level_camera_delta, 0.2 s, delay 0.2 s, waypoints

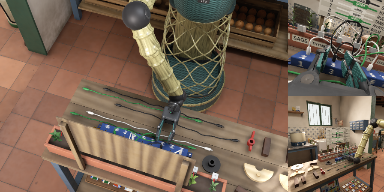R 88 1443 658, -32 4 -95, -95 0 32, 44. Base. Camera 2308, 0 85 52, 100 0 0

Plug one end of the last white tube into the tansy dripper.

R526461572518487509500 B500500500
